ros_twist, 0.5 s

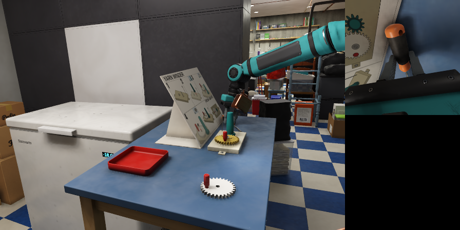R 710 54 20, 10 16 -98, -50 -85 -19, 31. Camera 65 974 347, 73 -64 -25, -67 -74 -5

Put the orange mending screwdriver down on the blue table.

twist: {linear: {x: -0.005, y: -0.010, z: 0.025}, angular: {x: -0.01, y: 0.01, z: -0.03}}
gripper: {position: 0.000}
